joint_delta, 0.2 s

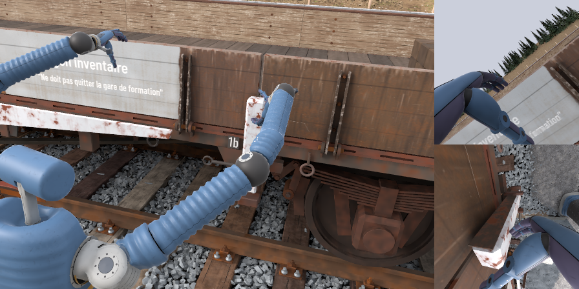R joints -50 137 55 48 148 -69 138, 952 -495 1518, 75 65 -8, -10 -1 -100, 116, tips 15 -27 139, 7 111 140, -3 112 142, -14 111 137. L joints 140 36 -97 88 63 -58 64, 777 131 1735, 73 -12 -67, -68 0 -74, 116, tips 15 27 139, 23 -110 143, 6 -111 142, -10 -112 138. Torso joints 423. Camera -741 -742 2069, 88 23 -41, 27 -96 5

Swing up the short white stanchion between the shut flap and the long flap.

R479501517501506562474492t500500501i534475505m499499500r503500500 L498499499497500502499500t500500500i500500500r499501500
